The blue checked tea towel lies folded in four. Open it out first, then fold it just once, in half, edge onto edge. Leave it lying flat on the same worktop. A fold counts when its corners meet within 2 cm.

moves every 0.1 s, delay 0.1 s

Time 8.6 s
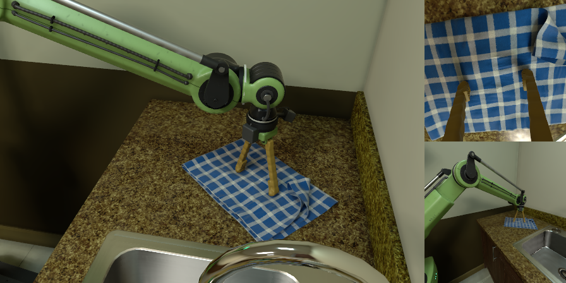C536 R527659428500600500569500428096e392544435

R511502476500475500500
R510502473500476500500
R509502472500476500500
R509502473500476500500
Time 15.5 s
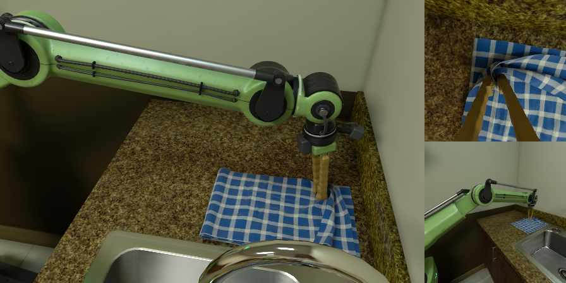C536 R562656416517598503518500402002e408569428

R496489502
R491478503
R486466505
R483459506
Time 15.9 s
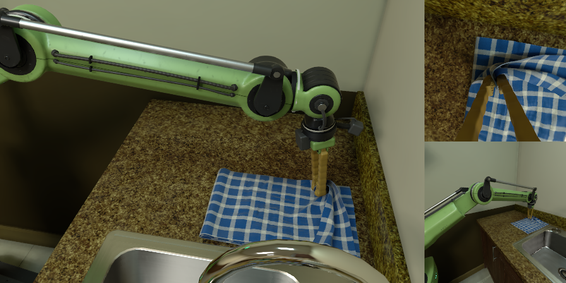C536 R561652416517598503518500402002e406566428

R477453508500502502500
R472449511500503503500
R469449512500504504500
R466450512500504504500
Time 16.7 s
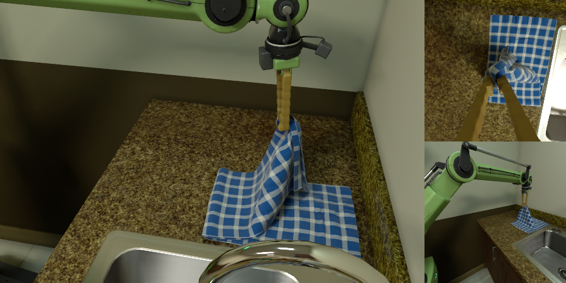C536 R535612425510599502509501400002e384536434

R456466514500505504500
R458473513500504504500
R461478511500503504500
R465482510500503504500
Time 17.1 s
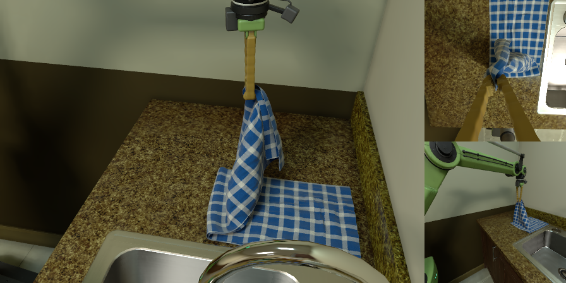C536 R517597431505600500502500400002e368523437

R471485508500503503500
R477488507500502502500
R487493504500501501500
hold
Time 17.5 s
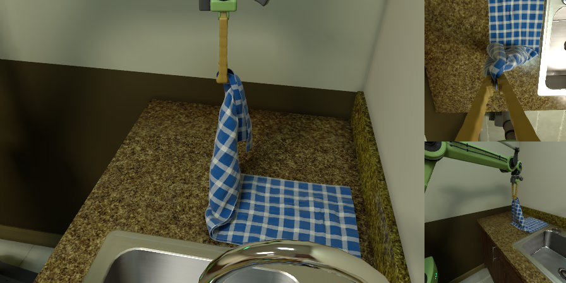C536 R504591435501600500498500400002e358517438

hold
hold
hold
hold
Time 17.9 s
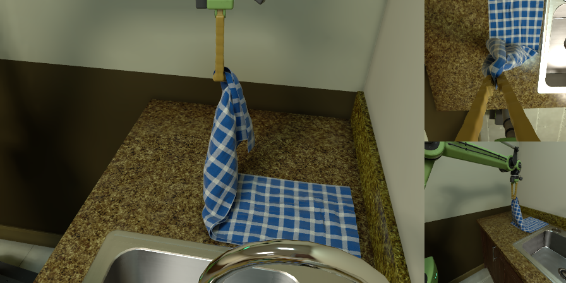C536 R503591435500600500498500400002e358516438

hold
hold
hold
hold
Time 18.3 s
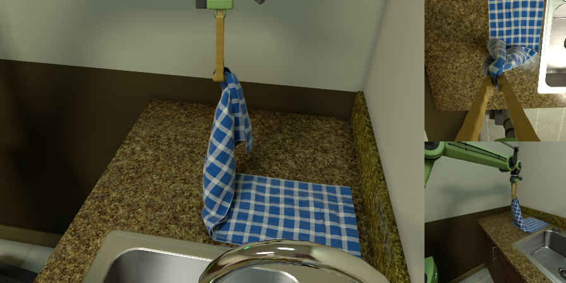C536 R503591435500600500498500400002e358516438

hold
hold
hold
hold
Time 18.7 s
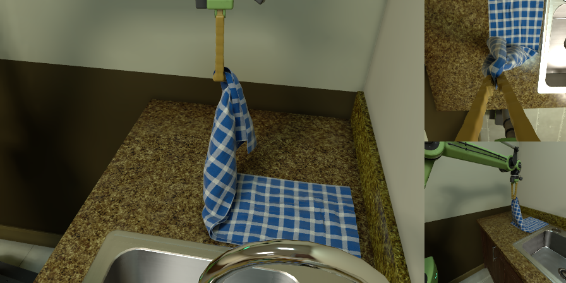C536 R503591435500600500498500400002e358516438

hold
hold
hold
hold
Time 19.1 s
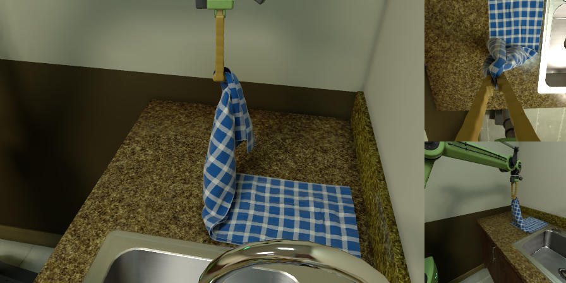C536 R503591435500600500498500400002e358516438

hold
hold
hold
R499499502
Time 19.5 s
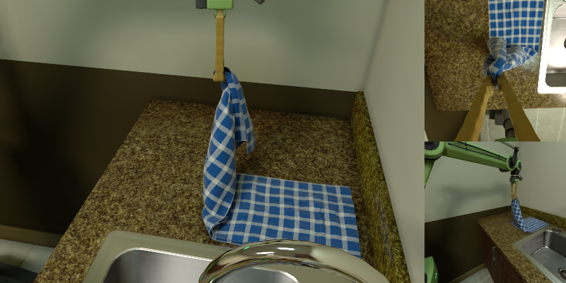C536 R503591435500600500498500400002e358516438

R498503509
R497508519
R496513529
R494518534
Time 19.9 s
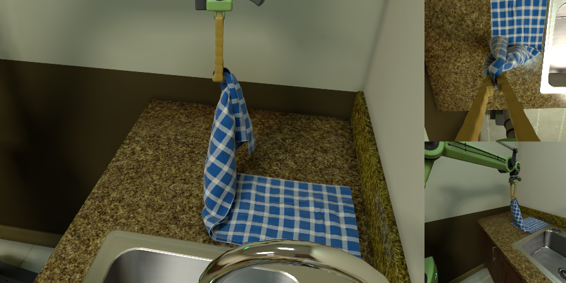C536 R503593439500600500498500400002e357516439

R491522535500501500500
R487525534500502499500
R482528530500503499500
R477529526499503499500
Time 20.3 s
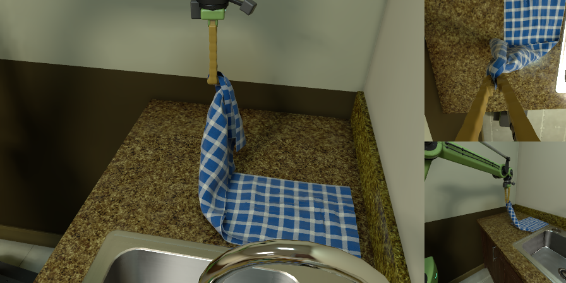C536 R499603454501600499496499400002e355515444

R472528519498505498500
R468526513498507496500
R463523507498509494500
R460520502497511494500
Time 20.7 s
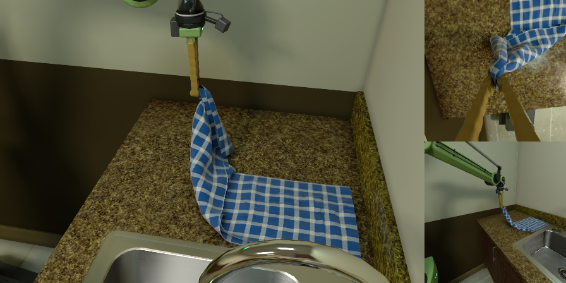C536 R488616462505600496489497401002e346511446

R458519499497512494500
R458519497497512494500
R459520495497512493500
R459521494497512493500
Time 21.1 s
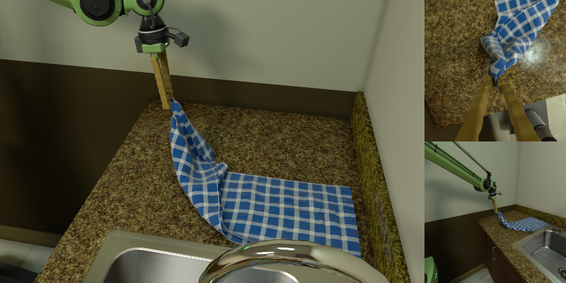C536 R470626462515598490471495404002e331505446

R460523492498512493500
R461524491498512492500
R462525490498512492500
R463525491498511492500
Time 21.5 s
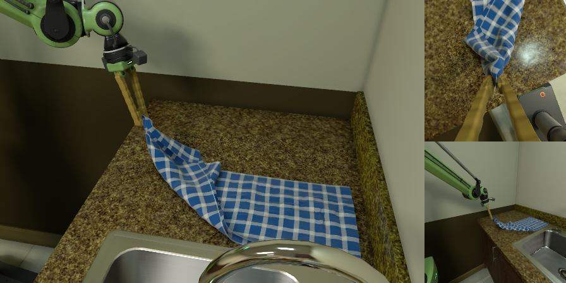C536 R453637459524595483454496411002e318502444

R465525491499510493500
R468525492499509494500
R473523493500507496500
R479519495500506497500
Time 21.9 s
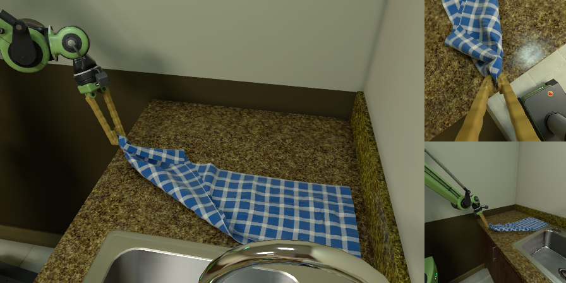C536 R438648454533592477441501420002e312502443

R483515496500505497500
R487511497499504497500
R492506499
R497501500
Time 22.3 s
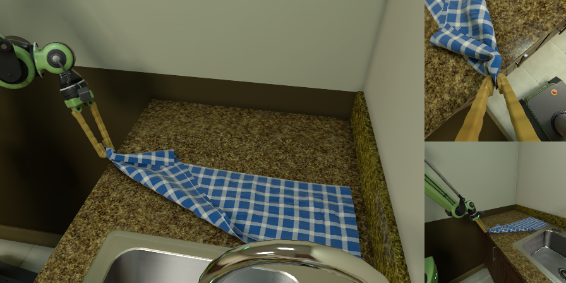C536 R431656452536590474435504424002e313502444

hold
hold
hold
R499499501500500500512
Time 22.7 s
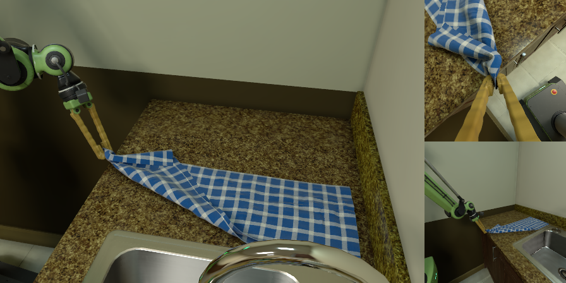C536 R430657452536590473435504424002e314502444

R499498501
hold
hold
hold
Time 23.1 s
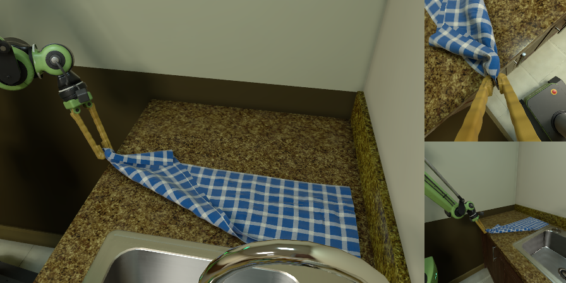C536 R430656452536590474435504424008e313502444

hold
R499498500500500500514
hold
R498496500500500500515
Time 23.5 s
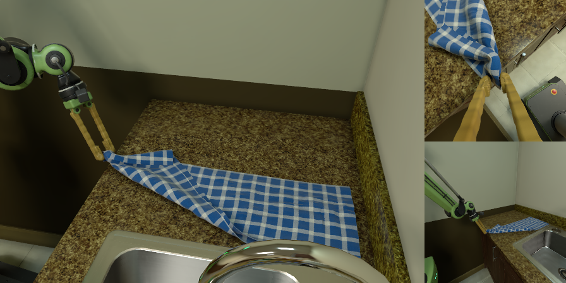C536 R430656452536590474435504424018e313502444

R497488499502498502500
R497481498503496504507
R500477497504492506500
R508477497504487509505
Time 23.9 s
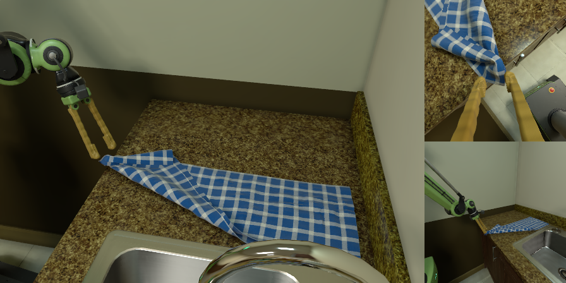C536 R429652451533591477437503423038e308501442

R521481498503481511500
R533488501503476513500
R539495503502474513500
R538500503502475512500
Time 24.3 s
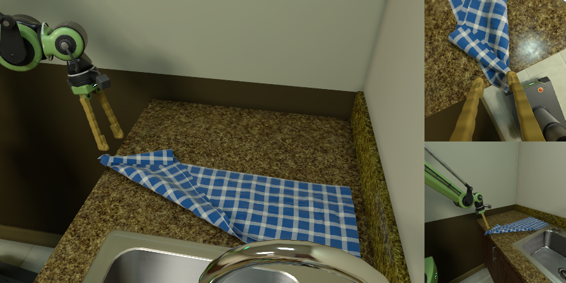C536 R438644451522597490460499408043e310501441

R534504505501477510500
R531507506501479508500
R527507506501482506500
R522506505501485505500
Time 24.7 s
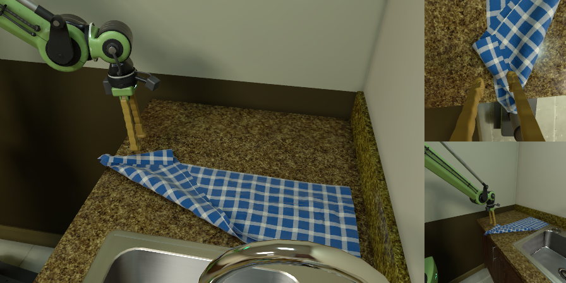C536 R454646452507600498495498400043e330505443

R517505504501488504500
R513504503500492503500
R506501501500496502500
R501499501
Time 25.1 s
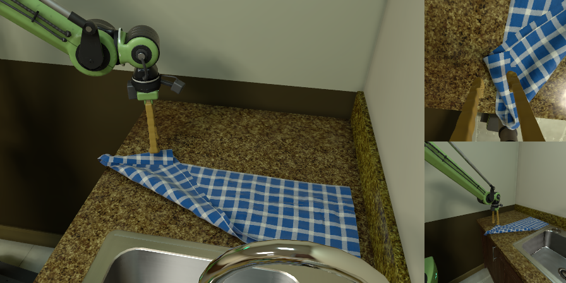C536 R463649454501600500513500401043e342509444

hold
hold
R500505499500500499503
R500511497
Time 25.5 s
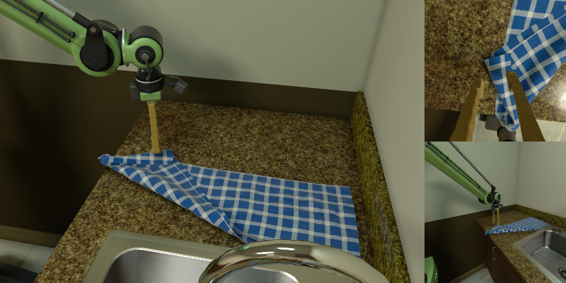C536 R463649454500600500514500401043e343510444

R500514496
R499513497
R499511498
R499508498500500500491
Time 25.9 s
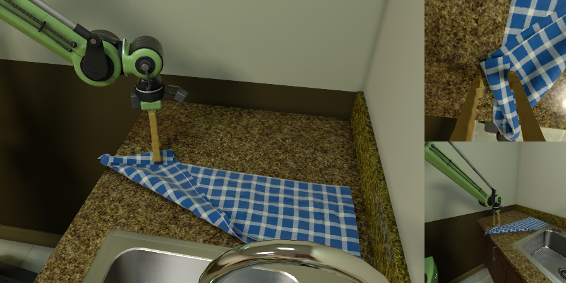C536 R463655452501600500514500401046e347511443

hold
R499500501500500500482
R499499502
R499499502500500500490
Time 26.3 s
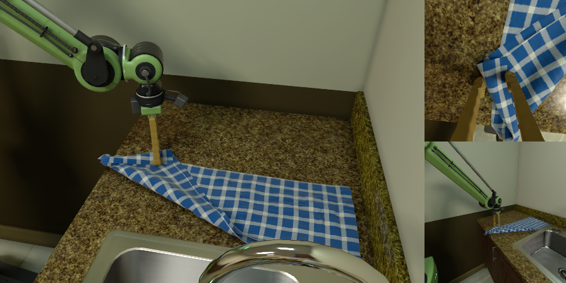C536 R463657452501600500514500401033e348512443

R499499502500500500490
R499499503500500500490
R499500502500500500491
R499500502500500500493
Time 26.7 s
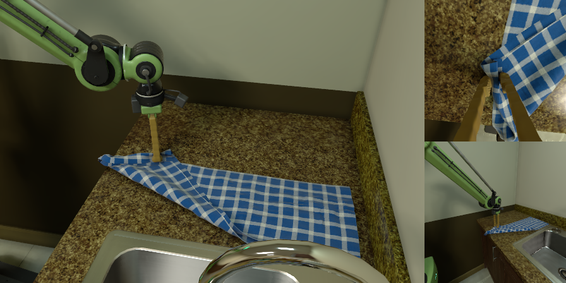C536 R463657453501600500514500401014e348512444

R499499502500500500495
R499500502
R499501502
hold
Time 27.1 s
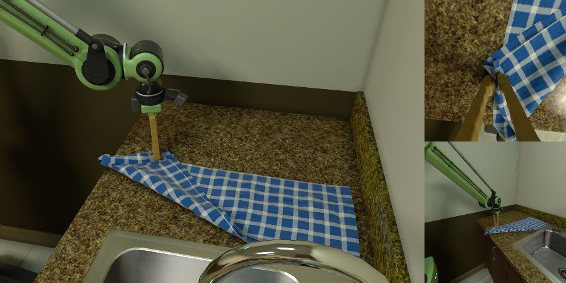C536 R463657453500600500515499401005e348512444

R499500502
R499500501500500500490
hold
hold
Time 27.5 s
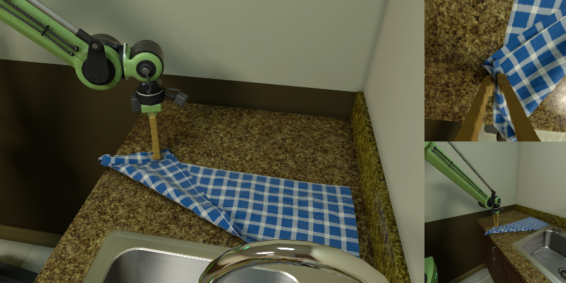C536 R463657453500600499515499401004e348512444

R496492497
R492483492501502500500
R487475485500510499500
R484472481500520498500
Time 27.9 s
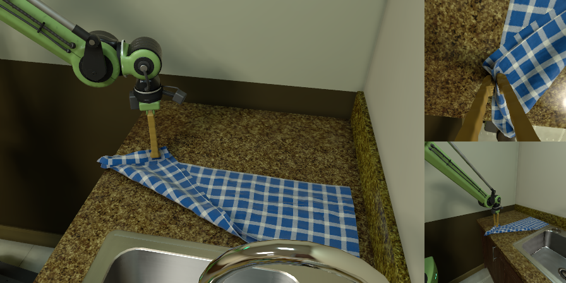C536 R462654452500600500514500401003e345510443

R482472478500527497500
R480474475500531497500
R479476475500533497500
R479478474501533496500
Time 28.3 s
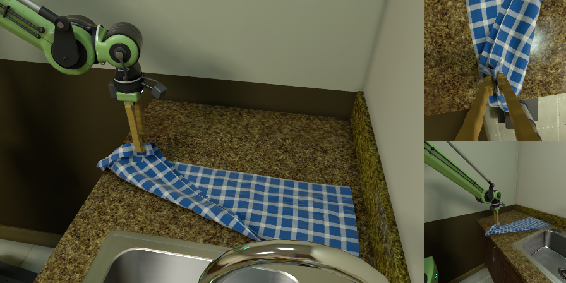C536 R454642442504600499476500403003e330505440

R478484472501533496500
R477492471501533497500
R478504472502533497500
R478513473502533496500
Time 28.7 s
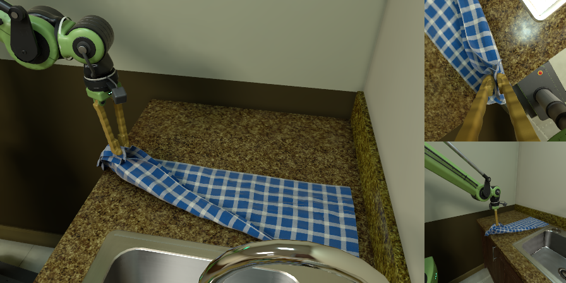C536 R445636430509600499432505427003e315502438

R479519473502532496500
R479521475503532497500
R482522477503531497500
R483522480503529497500
